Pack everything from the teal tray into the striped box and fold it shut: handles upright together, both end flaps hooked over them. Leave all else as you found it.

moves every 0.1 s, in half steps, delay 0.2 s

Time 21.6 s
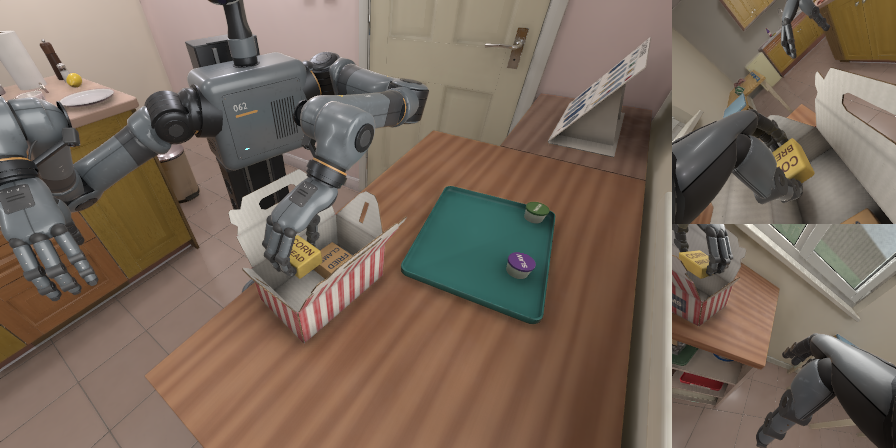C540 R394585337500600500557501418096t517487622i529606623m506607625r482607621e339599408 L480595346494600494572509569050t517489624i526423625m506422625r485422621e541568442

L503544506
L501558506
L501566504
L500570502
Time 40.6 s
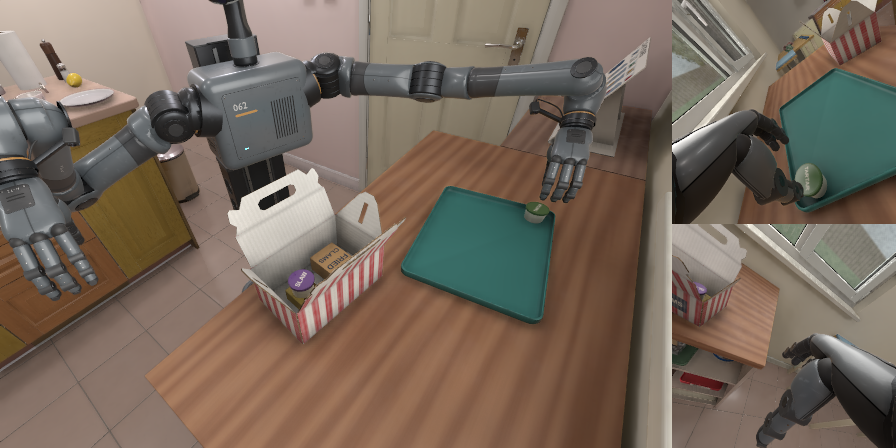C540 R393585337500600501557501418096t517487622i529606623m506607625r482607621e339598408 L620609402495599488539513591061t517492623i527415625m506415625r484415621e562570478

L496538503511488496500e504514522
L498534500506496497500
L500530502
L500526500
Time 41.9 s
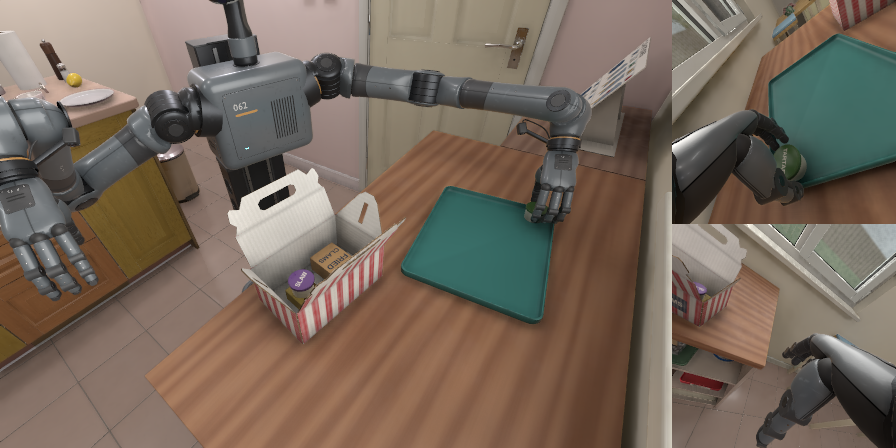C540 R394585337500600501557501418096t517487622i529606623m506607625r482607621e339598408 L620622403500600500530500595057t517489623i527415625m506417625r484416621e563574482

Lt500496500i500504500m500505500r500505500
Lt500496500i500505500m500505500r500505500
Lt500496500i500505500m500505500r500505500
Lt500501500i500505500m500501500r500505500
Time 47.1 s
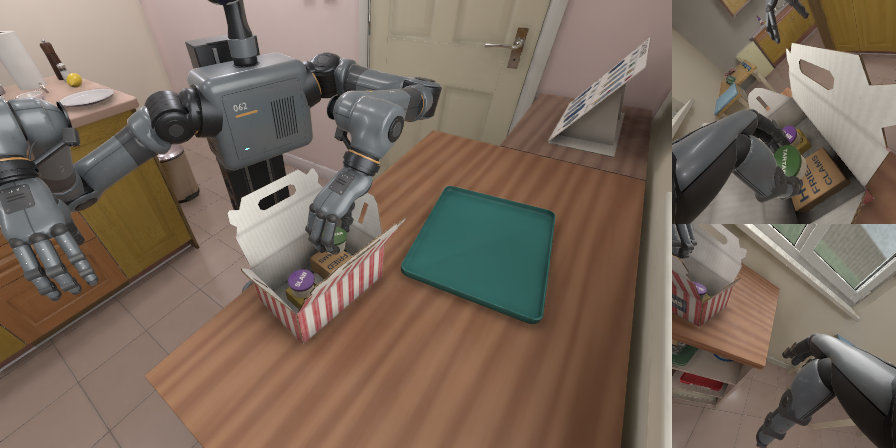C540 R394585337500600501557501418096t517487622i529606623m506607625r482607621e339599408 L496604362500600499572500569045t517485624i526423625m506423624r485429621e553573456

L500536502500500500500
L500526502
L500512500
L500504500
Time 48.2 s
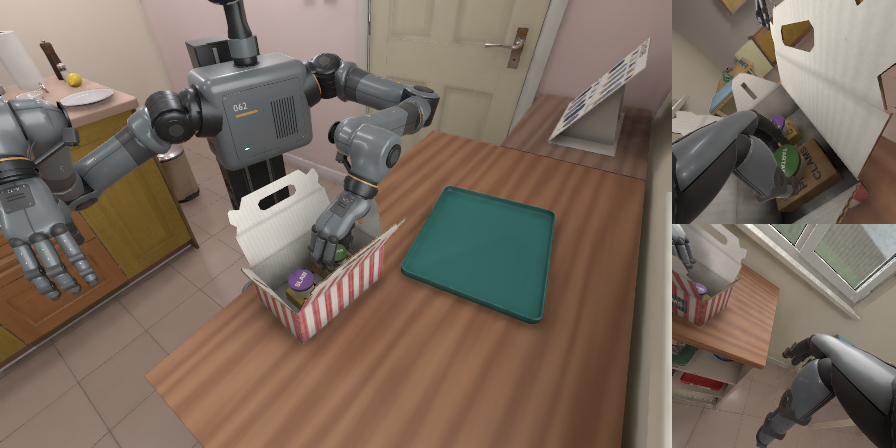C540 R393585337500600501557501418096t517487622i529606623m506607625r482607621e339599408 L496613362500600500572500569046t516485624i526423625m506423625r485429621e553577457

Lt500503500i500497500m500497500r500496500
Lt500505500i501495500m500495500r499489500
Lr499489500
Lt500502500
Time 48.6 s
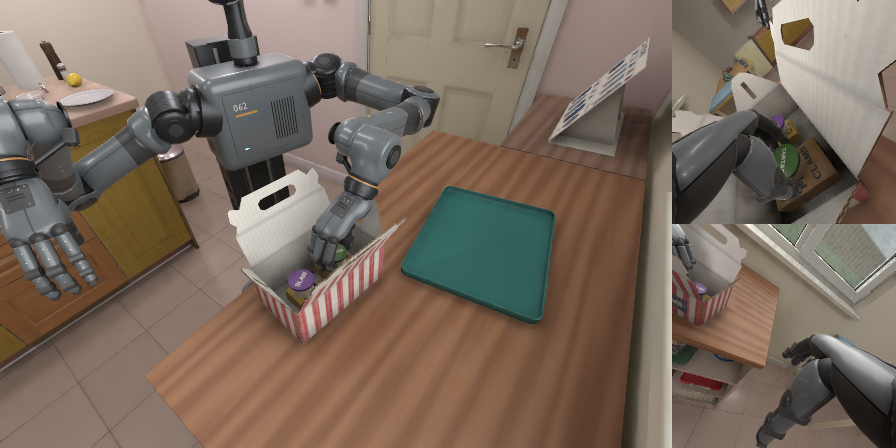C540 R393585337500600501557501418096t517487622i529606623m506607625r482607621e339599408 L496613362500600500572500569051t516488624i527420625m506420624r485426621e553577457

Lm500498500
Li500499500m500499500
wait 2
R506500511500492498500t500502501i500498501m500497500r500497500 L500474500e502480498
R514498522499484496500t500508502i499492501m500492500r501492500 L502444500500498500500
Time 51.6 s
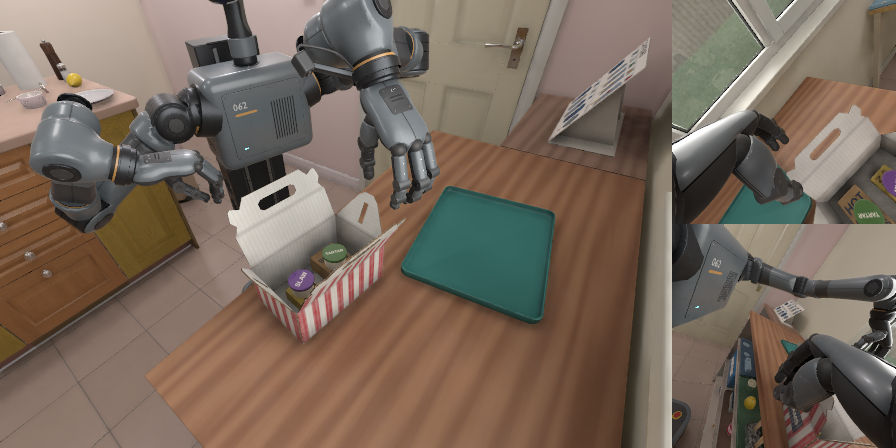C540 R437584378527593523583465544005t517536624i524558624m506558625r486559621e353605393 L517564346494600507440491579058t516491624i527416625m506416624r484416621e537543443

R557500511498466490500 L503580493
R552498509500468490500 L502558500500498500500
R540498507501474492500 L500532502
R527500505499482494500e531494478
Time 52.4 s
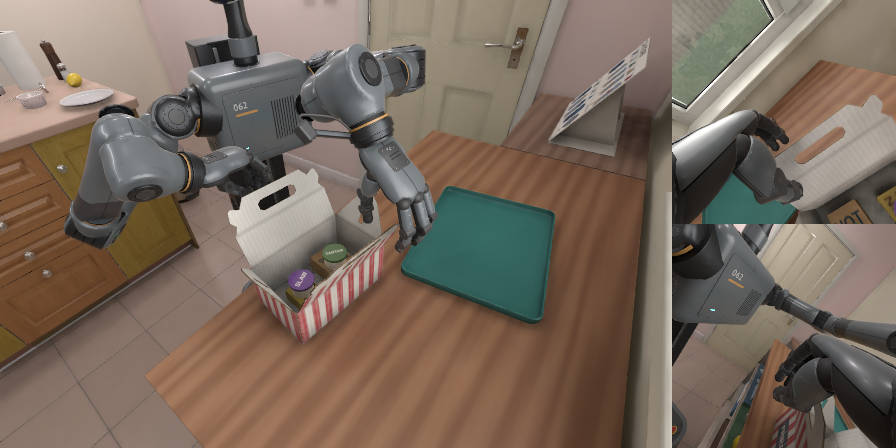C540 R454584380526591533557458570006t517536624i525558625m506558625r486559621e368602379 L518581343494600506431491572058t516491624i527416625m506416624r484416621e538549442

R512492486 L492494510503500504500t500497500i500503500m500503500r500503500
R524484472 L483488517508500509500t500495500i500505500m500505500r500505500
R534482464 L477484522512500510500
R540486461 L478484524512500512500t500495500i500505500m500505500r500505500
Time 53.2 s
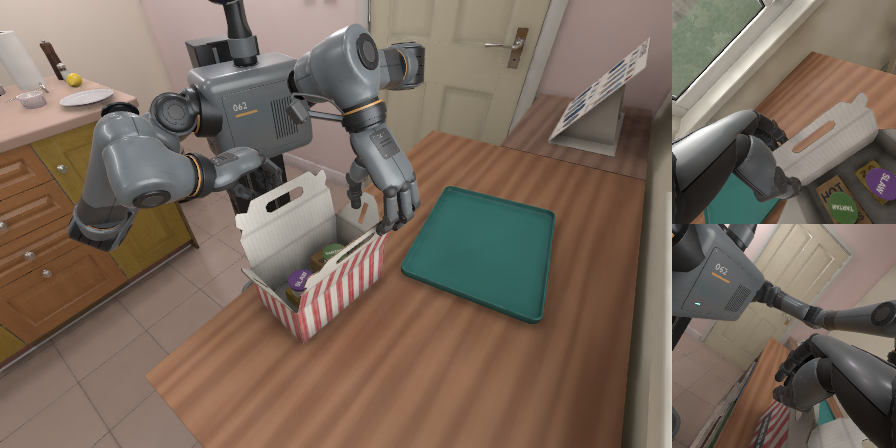C540 R464580370526590533557457570006t517536624i525558625m506558625r486559621e380597371 L511576350484597517433477570046t516484624i526422625m506422625r485422621e537548441

R538510463 L471496529508500509500t500507501i500498500m500499500r500500499
R531510470 L467502534502500502500t499513502i501493501m500497501r500499500e512496512
R521506480 L464510539495500493500i501492501m500497501r500498500
R510504490 L464516539487500486500i500495501
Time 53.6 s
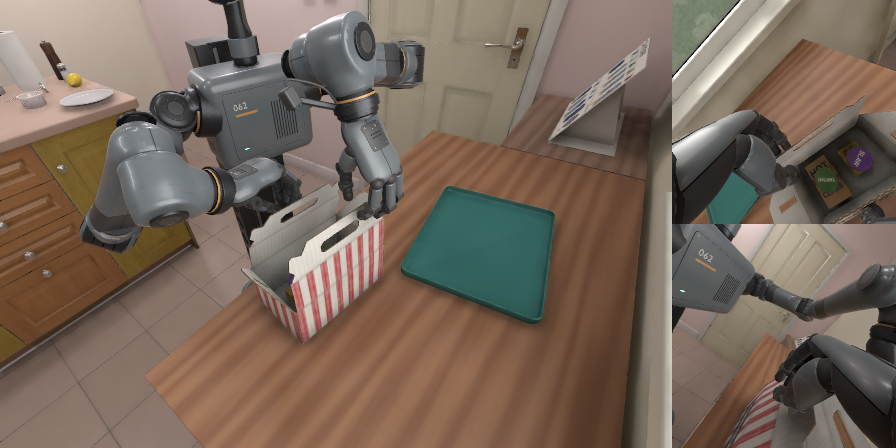C540 R473582361526590534557457570006t517536624i525558625m506558625r486558620e389595368 L505575356477594524435467568032t518474622i526427624m506425624r485424621e538547442

R504502497 L473518529481500481500
R502500500r500501501 L485520517476500478500i500501499
L492518510476500478500i500502499
L493516507480500479500
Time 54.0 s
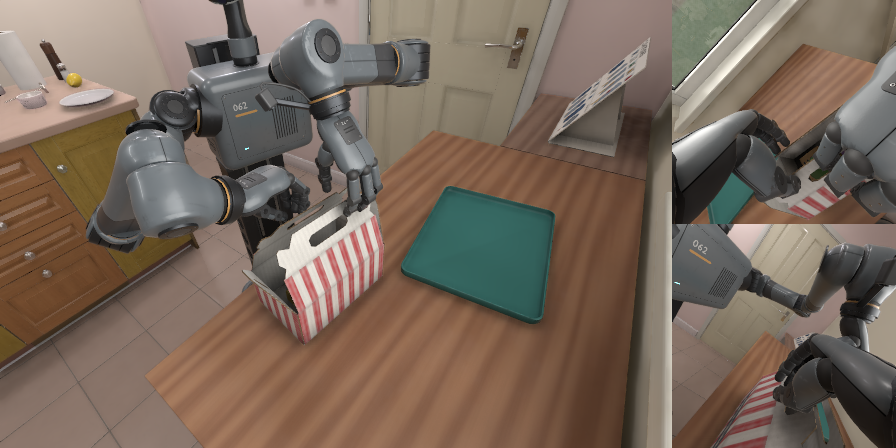C540 R475583359527590533557457570006t517536624i525558625m506558625r486558620e390595368 L499578363488599512432483571045t517483623i527420625m506423625r485423621e543548446

L495510505488500488500i500501500
hold
hold
hold
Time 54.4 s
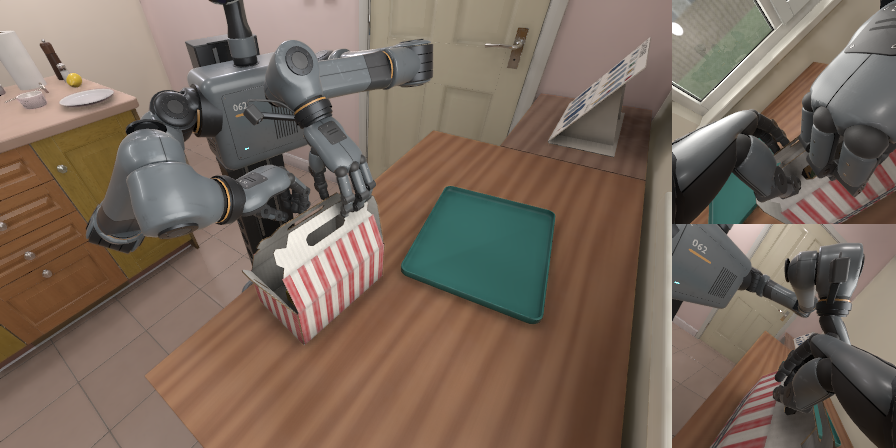C540 R475583359527590533557457570006t517536624i525558625m506558625r486558621e390595368 L498581363500600499431501572045t517484623i526422624m506423625r485423621e544548447

Li500501500
Lt500497500i500500501r500503500
L502504500t500495500r500505500
Rr500501500 L502506500500498500500i500499500r500505500
L502508500t500496500r500505500
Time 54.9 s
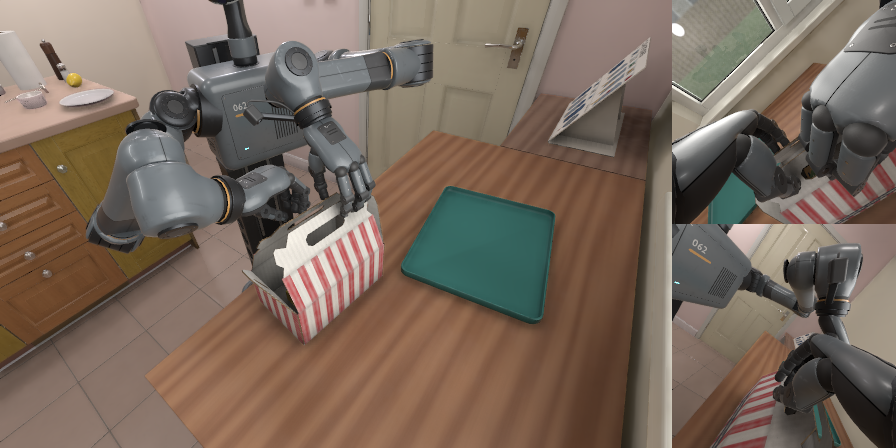C540 R475583359527590533557457570006t517536624i525558625m506558625r486558621e390595368 L498581363500600500431500572044t517483623i526422625m506423625r485424621e544548447

R498500498 L500510500500498500500t500497500i500505499m500502500r500501500
R483498487 L500512500t500495499i500506499r500501500
R465496472498500500500 L500514500r500501500
R451494454497506505500 L500516500t500496500i500504500m500502500
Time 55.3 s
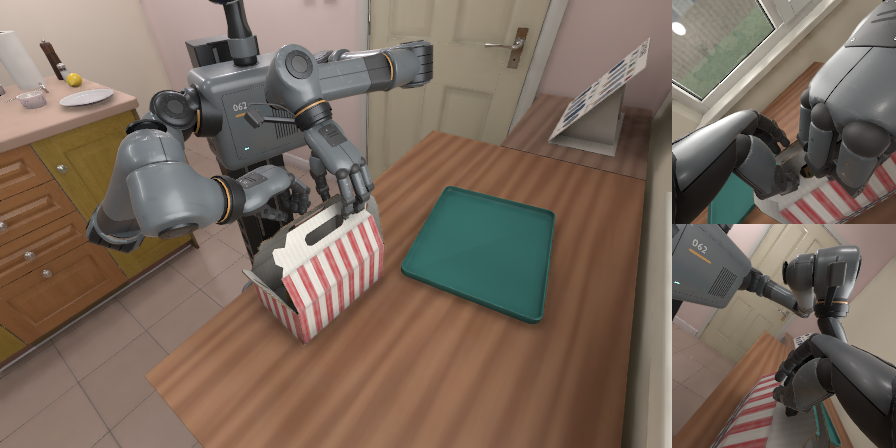C540 R474582358527590533557457570006t517536624i525558625m506558625r486559621e390595368 L498583363500600500430500571038t517478623i526424625m506423625r485428621e544549447

R449494438493512509500e464462494 L500518500t500497500m500502500
R458496430488518514500e462444490 L500520500i500502500r500501500
R472498430487522517500e476452492 L500526500t501497500i500503500m500503500
R480498430485524517500e491464493 L500532500r500501500
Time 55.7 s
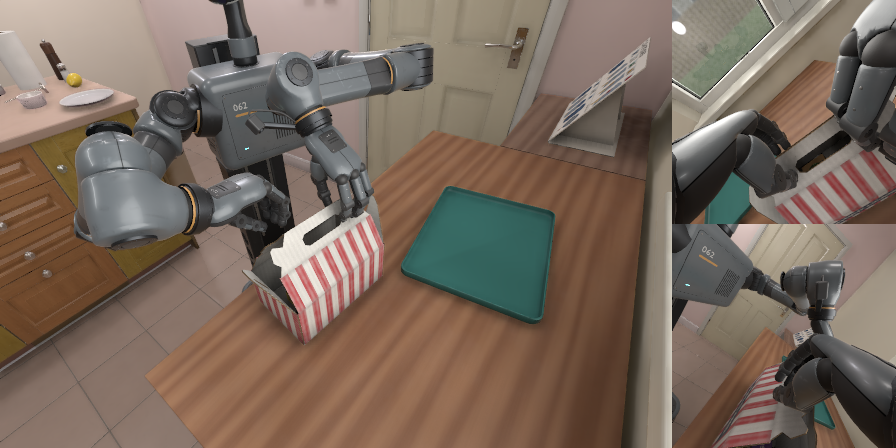C540 R464581347525593528563463568006t517536624i525558625m506558625r486559621e383588367 L498585363500600499430501571031t517474623i526429624m506426625r485429621e544550447

R482500430485524517500 L502538500
R480500428485524517500 L502544500i500503500r500502500
R480506432485524517500 L500546500e502512500
R487524447488518512500 L500544500
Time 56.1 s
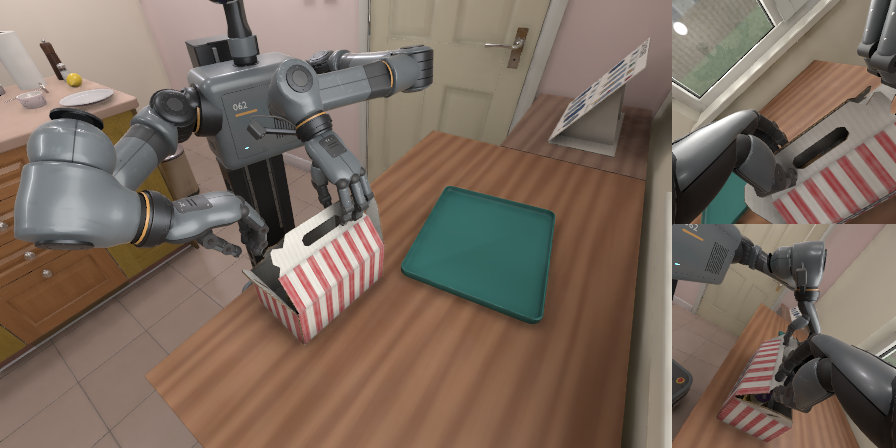C540 R459581334518597516576476560006t517536624i525558625m506558625r486559621e382582366 L498587363500600498430501571028t517473623i526429624m506428624r485429621e544552447

R492544465492512510500 L500538500
R497548482 L500534502t500496499i500503499
R499542494 L500532502i500503500m500501500
R502524500 L502532500m500501500r500501500
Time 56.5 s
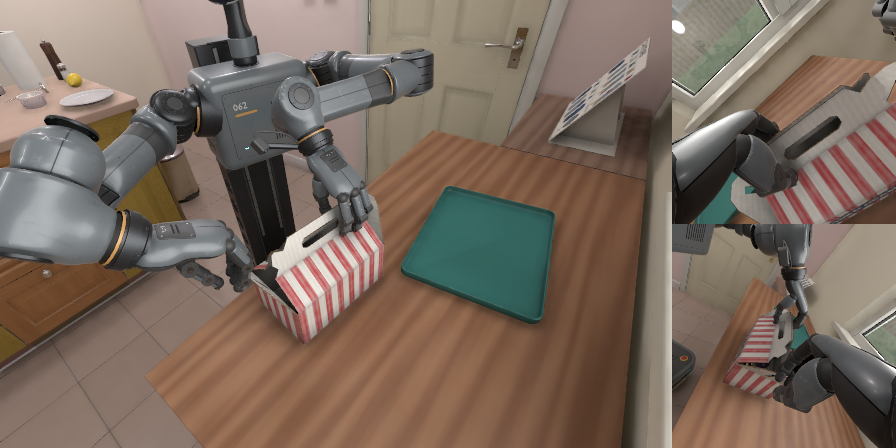C540 R455587322509599506586489550006t517536624i525558625m506558625r486559621e381581365 L498594363500600499430501571027t517473623i526431624m506428624r485431621e545554447

L502530500m500501500
Lt500499501i500501500m500502500r500501500
Lt500498501i500501500m500502500
hold
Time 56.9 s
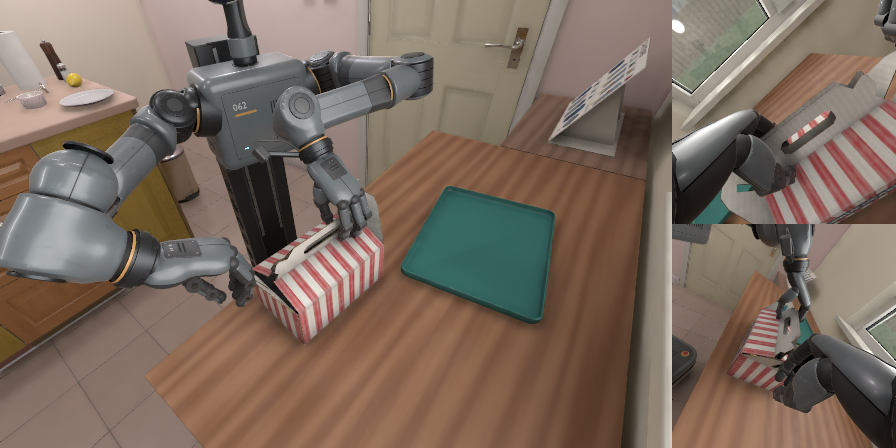C540 R455591322509599505586490550006t517536624i525558625m506558625r486559621e381582366 L498598363500600499430501571020t517468621i525434624m506429624r486432621e545556447

Lt500496499i500503499m500503499r500501500
Lt501495498i500504499m500504499
Lt501494498i500505499r500502500
L502510500502500500500t501494499i500505500m500503500
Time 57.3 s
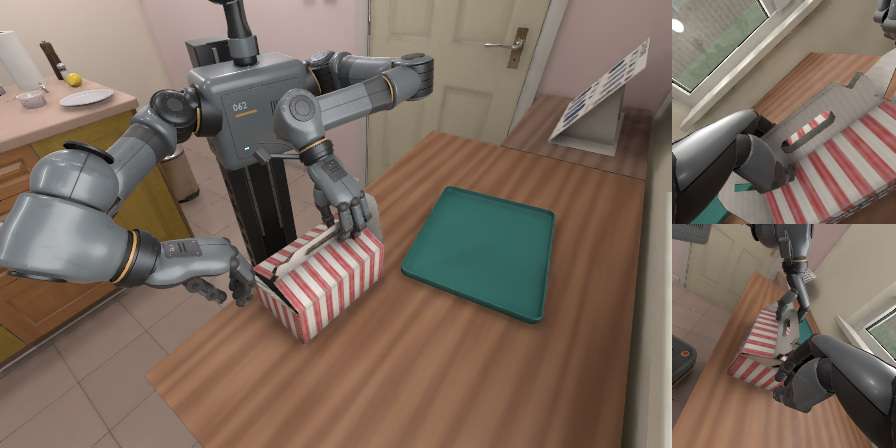C540 R455591322509599505586490550006t517536624i525558625m506558625r486559621e381582366 L498598363500600499430501571017t517467622i525435623m506432624r486433621e545556447

R502502498 Lt501493498r500502500
Lt501491498i500506499m500502500r500502499
Lt501490497i499507498m500503499
Lt501489497i499508498m500503499r500502500
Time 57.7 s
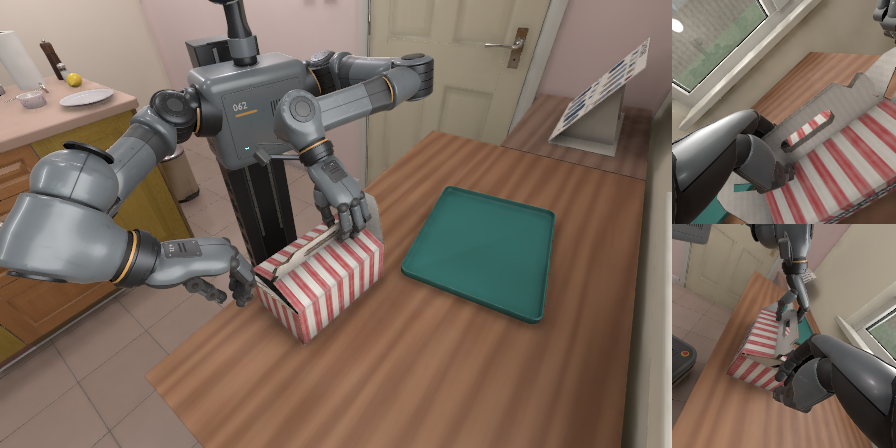C540 R455591322509599505586490550006t517536624i525558625m506558625r486559621e381582366 L498599363500600499430500571013t517465622i525436624m506435624r486435621e545556447

Lt501489497i499508498m500503499r500501500
Lt501489497i499508498m500503500
Lt502488496i499509497m500503500r500502500
Lt502487495i499511497m500504499
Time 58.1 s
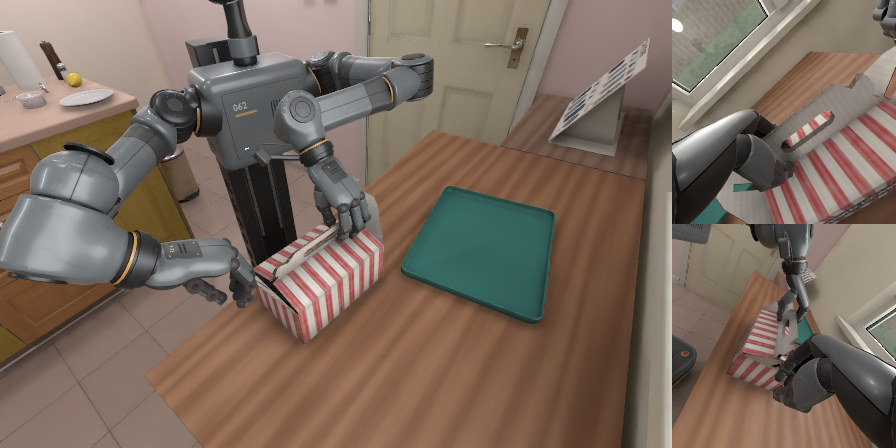C540 R455591322509599505586490550006t517536624i525558625m506558625r486559621e381582366 L498599363500600499430500571007t517461621i525438624m506438623r486436620e545556447

Lt502486495i499511497m500504499
Lt502485494i499511497m500505499r500502499
Lt502483493i499512496r500503499
Lt502482492i499513495m500505498
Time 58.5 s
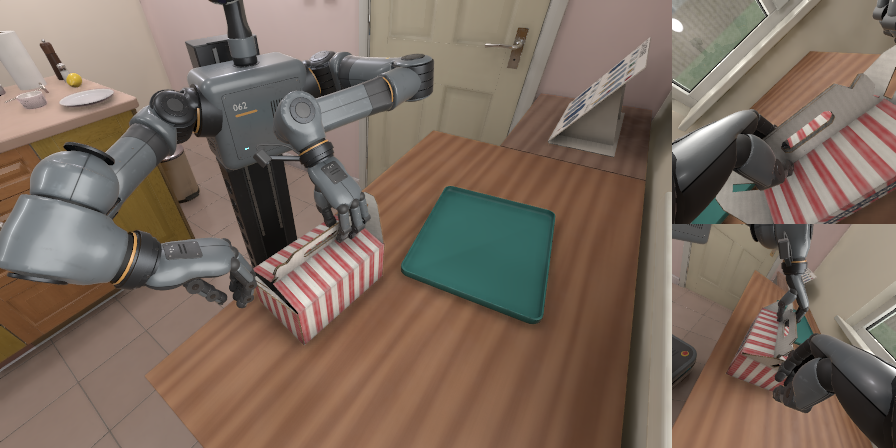C540 R455591322509599505586490550006t517536624i525558625m506558625r486559621e381582366 L498599363500600500430500571004t517460621i525440624m506439623r486438621e545556447

Lt503481492m500506498r500502500
hold
hold
Lt503480491i499514495r500503499
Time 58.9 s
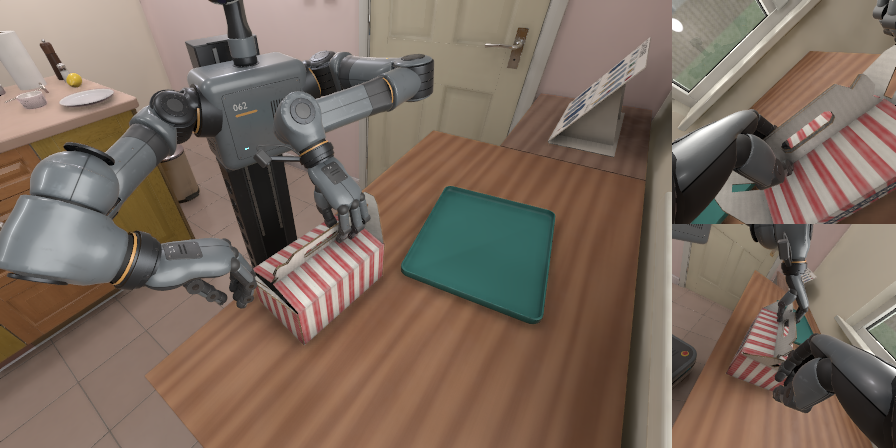C540 R455591322509599505586490550006t517536624i525558625m506558625r486559621e381582366 L498599363500600500430500571003t517460621i525441624m506440624r486439620e545556447

hold
R507508507 L500508502
R515522516 L500516502
R522534521 L500522502500500498500m500506497
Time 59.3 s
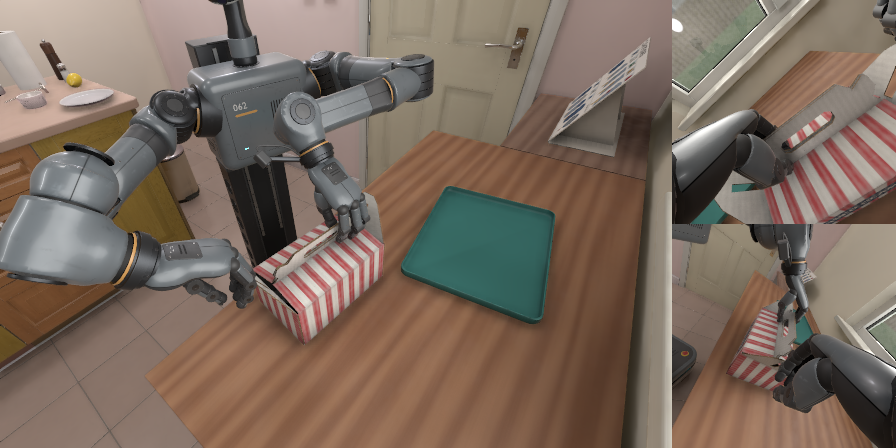C540 R455592322509599505586490550006t517536624i525558625m506558625r486559621e381582366 L498600363500600500430500571002t517459621i525441624m506441624r486439620e545556447

R526540522 L500526502
R526528524 L500522502495500493500
R529510525 L499516504487500486500
R524484520 L497512507482500481500
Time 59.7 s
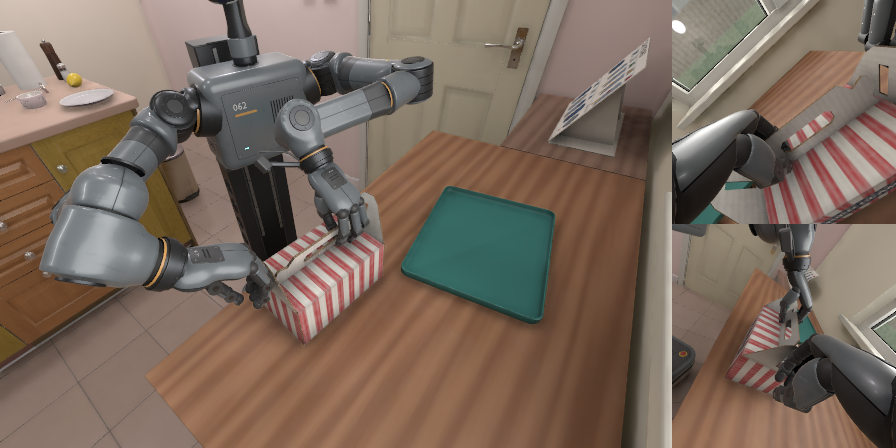C540 R460599327509599505586490550006t517536624i525558625m506558625r486559621e380587367 L498603363502600496429504571000t517457621i524442624m506441624r486440620e545558447

R514464510 L497510505482500479500t503483493i499514495m500507497e495494495
R509452507 L494508503482500481500
R505452503m500504501 L496508503485500484500
R500468500m500501500 L498508500t503486494i499516493m500509496r500503499
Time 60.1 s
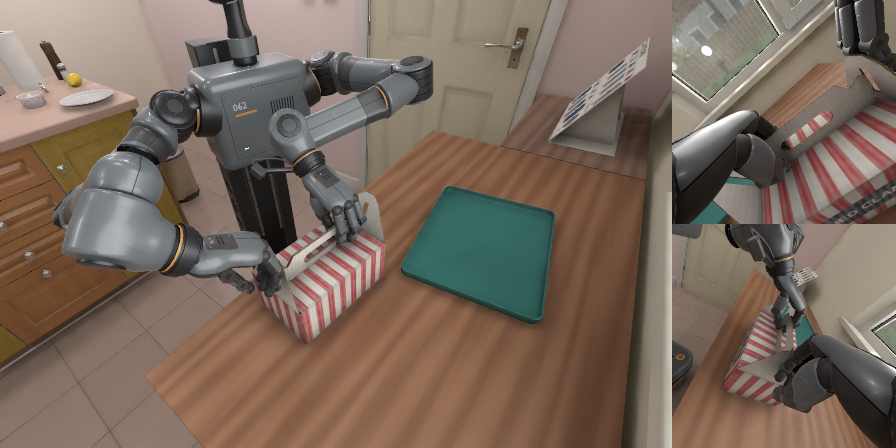C540 R464593330509599505586490550006t517536624i525558625m506557624r486559621e382585366 L498603364516597483431523569000t517455620i525441625m506440624r486439621e545557446

R500486498 L500508498497500496500
L500508498500500498500
hold
hold
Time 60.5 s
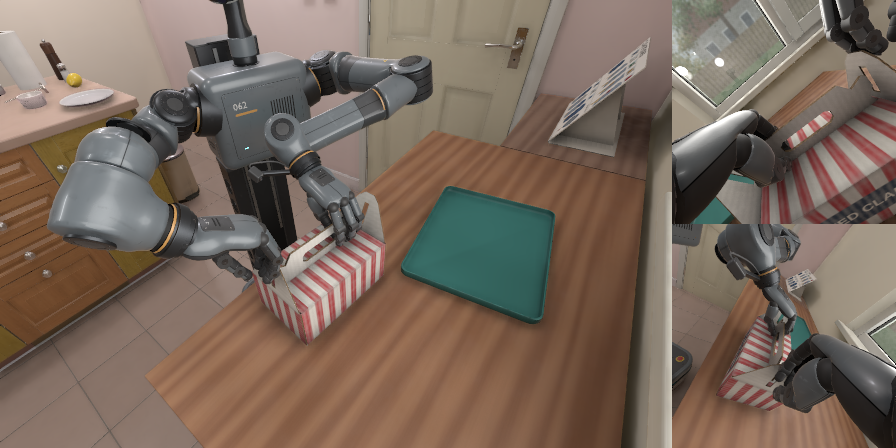C540 R464588330509599505586490550006t517536624i525558625m506558624r486559621e383583365 L498604364519596480432528568000t517455620i525441625m506440624r486439621e544557446

hold
hold
R500502498
Lt503488495
R500502498
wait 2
R502514500
R504526499 L500506498500500498500
R504532501e492508503
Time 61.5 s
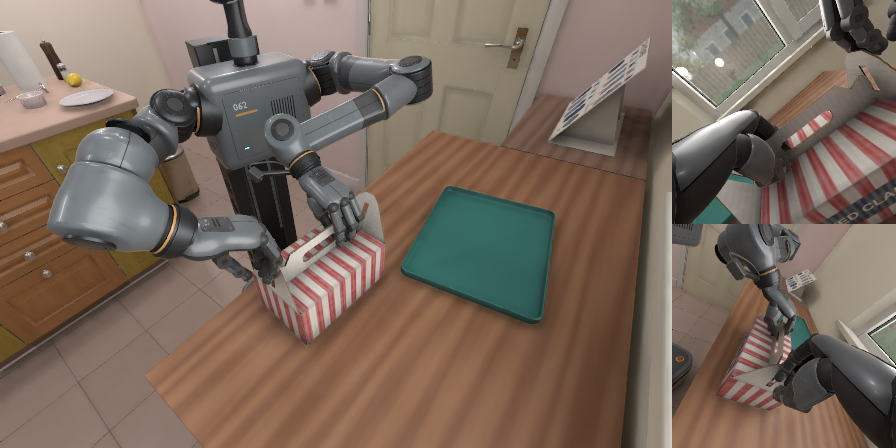C540 R464590330509599505586490550006t517536624i525558625m506558624r486559621e383584366 L498604364519596480432528568000t517455620i525441625m506440624r486439621e544557446

R504532501 Lm500510495
R505530503
R507528503
R510522508500498498500
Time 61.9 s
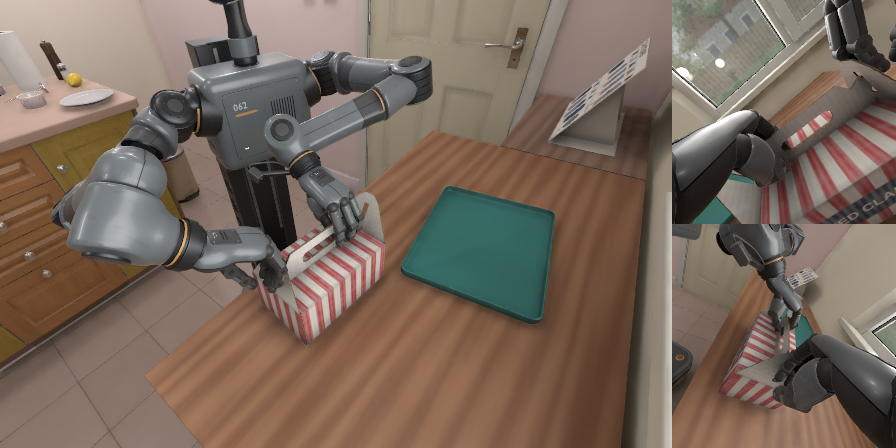C540 R465596331509599505586490550006t517536624i525558625m506558624r486559621e382586367 L498604364520596479432528568000t517455620i525441625m506440624r486439621e544557446

R514514512
R519502515
R518494513i500503501 L500506498
R517488515
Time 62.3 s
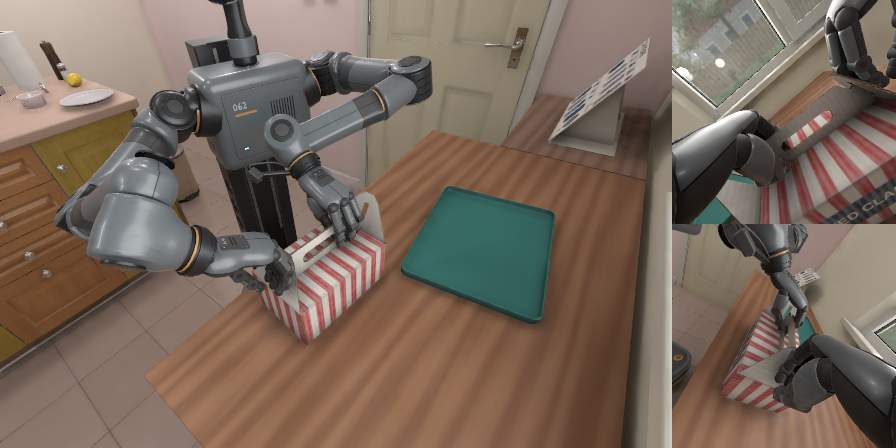C540 R467599333510599505586489550003t517536624i524556624m506555623r486559621e382588367 L498604364520596480432528568000t517455620i525441625m506440624r486439621e544557446

R517484515i500504501m500505502 Lt503489496i499517493
R517482515m500506503
R517480517m500507503
R515482516i500505502m500507503
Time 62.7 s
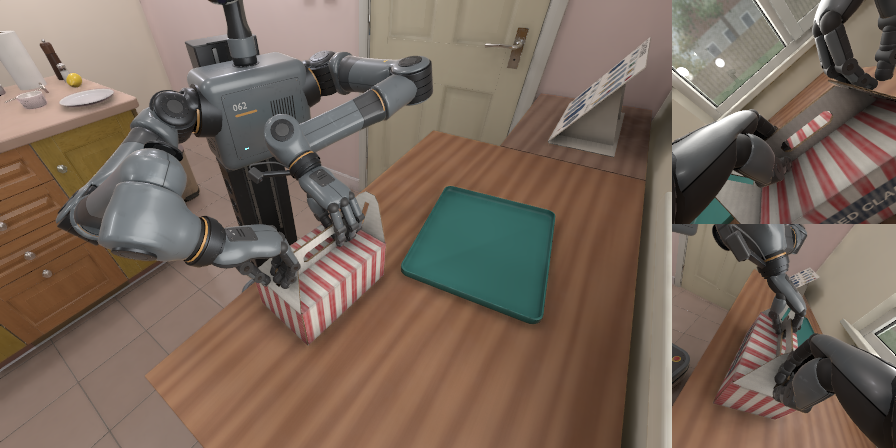C540 R470596335509599505586489550003t517536624i524556624m506555623r486559621e383587367 L498604364520596480432528568000t517455620i525441625m506440624r486439621e545557446

R515484516m500508503
R515484516i500506502
R515486516m500509503
R512494512i501507502 Lm500511494
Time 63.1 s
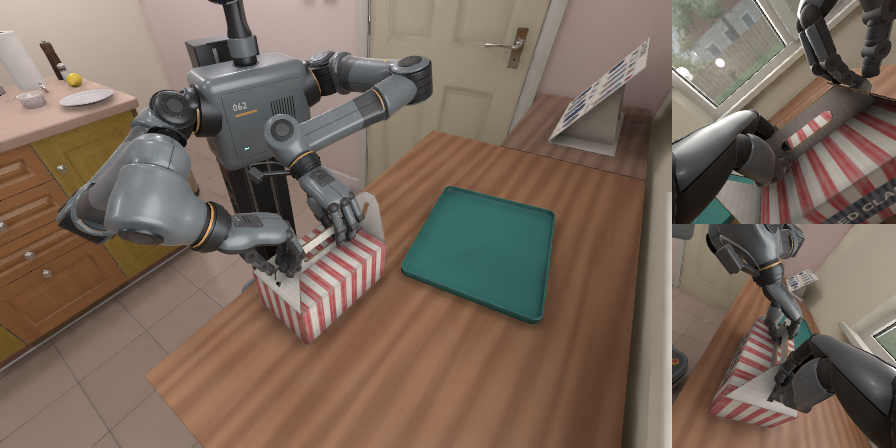C540 R472592337510599505586489550004t517535624i524556624m506555624r486559621e384586366 L498604364520596480432528568000t517455620i525441625m506440624r486439621e545557446

R510500508m500510503
Ri501508502
Rm500511503
Ri501509502 Lt502492497i499513495m500508496
Rm500511503 Lt501497499i500504498m500503498r500501500
Ri501509502 Lt500501500i500499500m500499500r500499500
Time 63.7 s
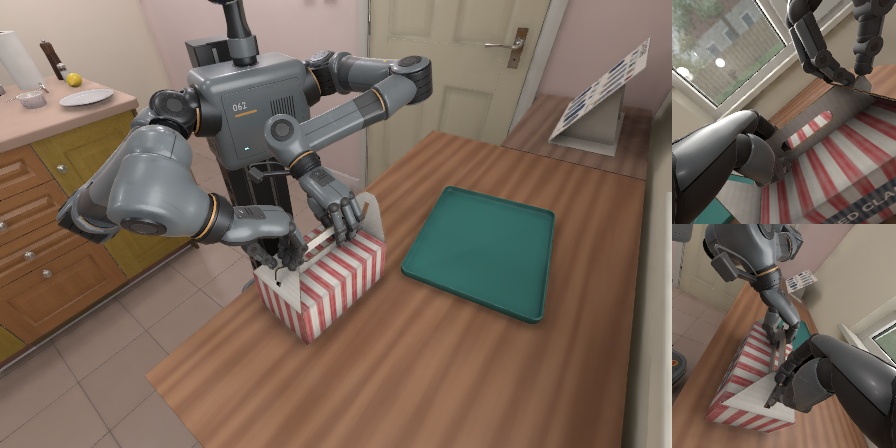C540 R472591338510599505586489550004t517535624i524556624m506556624r486559621e385586366 L498604364520596480432528568000t517455620i525441625m506440624r486439621e545557446

Ri501509502 Lt500502500i500499500m500499500r500499500
Lt500503501i500499500m500499500r500498500
Ri501509502 Lt500504501i500499500m500498500r500498500
Ri501509502m500507502 Lt501507502i500496500m500496500r500496500
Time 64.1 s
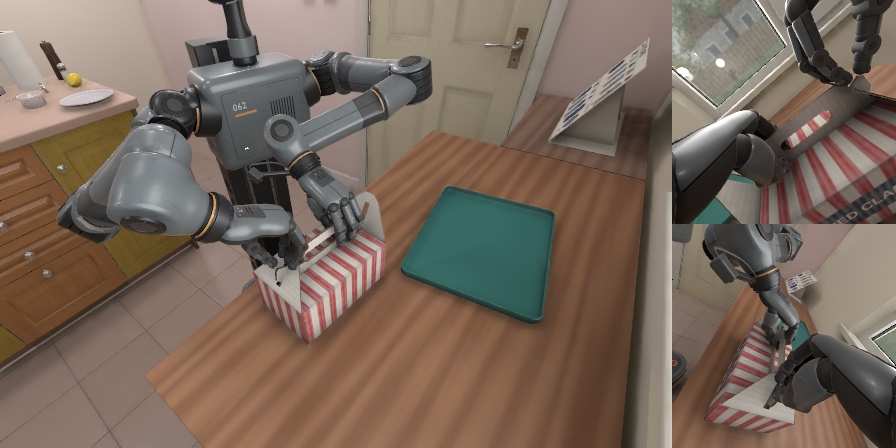C540 R472591338510599505586489550006t517536624i524557624m506560625r486559621e385586366 L498604364520596480432529568000t516455619i525438625m506438625r486438621e544557446

Ri501509502m500506502 Lt502508502r500497500
Rm500505502 Lt502509502m500498499r500499500
Rm500503502 Lt502509502m500501499r500501500
Rm500502502 Lt502509503m500501500
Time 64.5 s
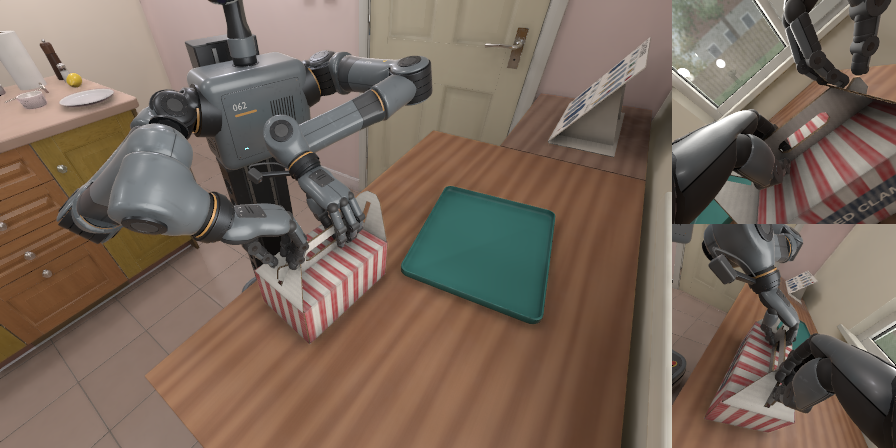C540 R473591338510599505586489550008t517536624i525559625m506562625r486559621e385586366 L498604364520596479432529568005t516457619i525435625m506435625r486434621e544557446

Lt502509503
Ri501507502m500501501 Lt501510503i500501499
Ri501506502m500501500 Li500501500
Rm500500499 Lt501510504
Rm500499499 L500502498
L502484498507500507500t500510504
Rm500499500 L502460498515500514500t500510504
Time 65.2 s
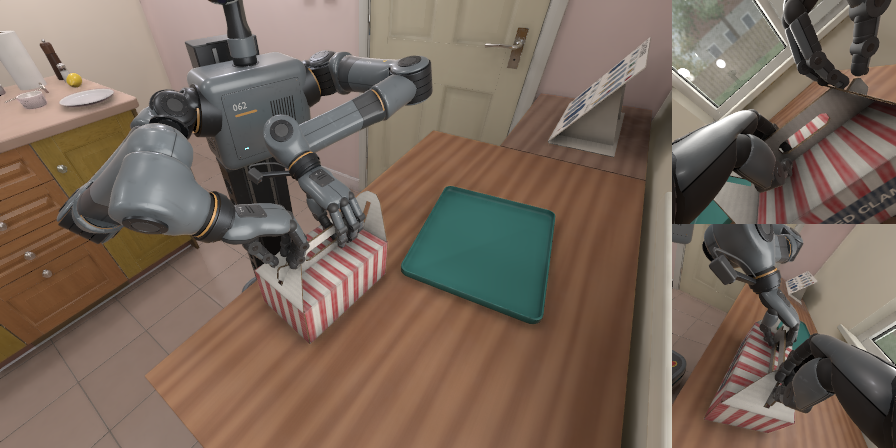C540 R473591339510599505586489550007t517536624i525558625m506561625r486559621e385586366 L498604364520596479432529568008t518459620i525435625m506435624r486435621e544557446

R502506500500500502500 L503428495519500519500t499504501e501466508
Ri500502500m500498500 L506410501522500523500t499501500e502456512
Ri500500499 L524418524520500521500t499500500e517468528
R500498502i500499499 L545440549515500516500t499502500e537484550
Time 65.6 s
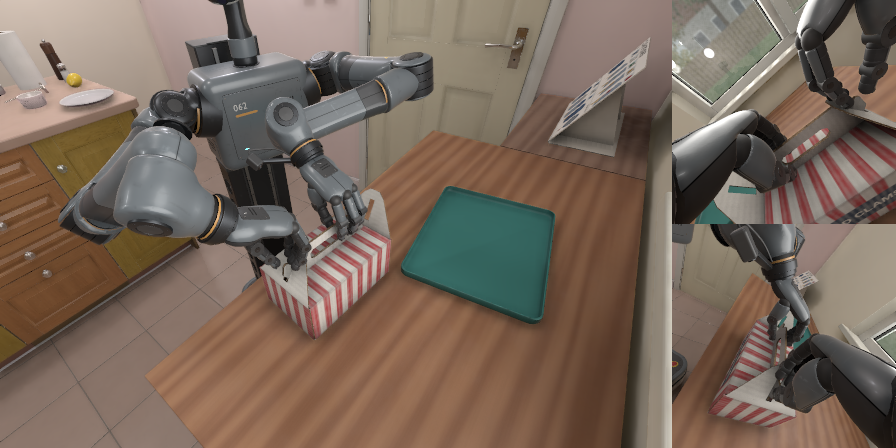C540 R473592338509599506586489550010t517536624i525564626m506560625r486559621e385586366 L498593364510599490430514570017t518469623i525435625m506435624r486435621e545551447

Ri500495499 L563468568508500509500e549492571
Rm500500499 L571488581t500502500
Ri500496499 L571498583
L564508576502500500500
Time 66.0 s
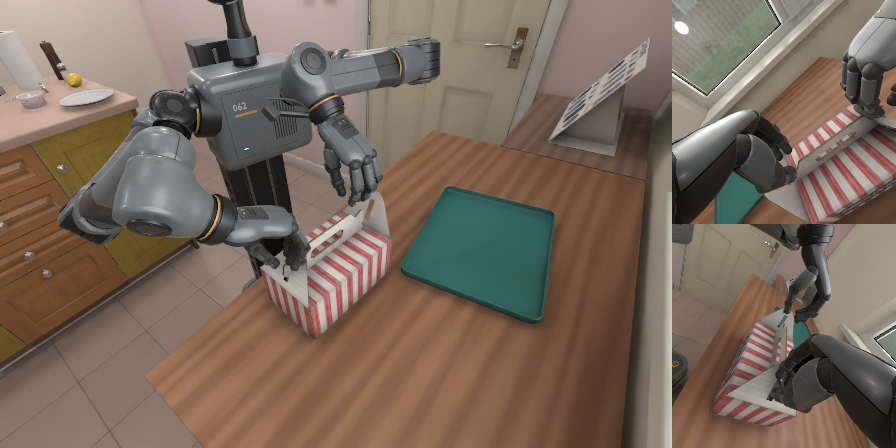C540 R473592339509599506586489550008t517536624i525561625m506558625r486559621e385586366 L508582375500600499429500571018t517470623i525435625m506435624r486435621e555549462

L539530548
L511550516r500499500
L485540484
L468516465
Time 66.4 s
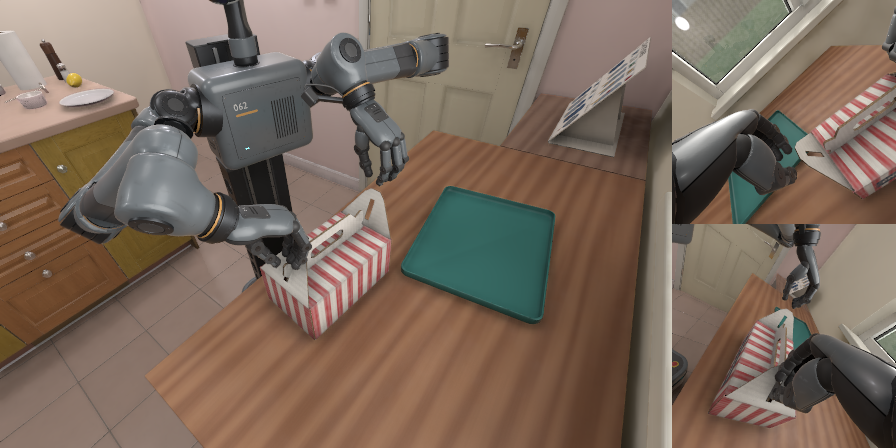C540 R473591339509599505586489550006t517536624i525558624m506558624r486559621e385586366 L519586389500600500429500571019t517471623i525435625m506435624r486435621e561553475

L460496458
L459488460e474488446
L463488464
L468496469i500499499
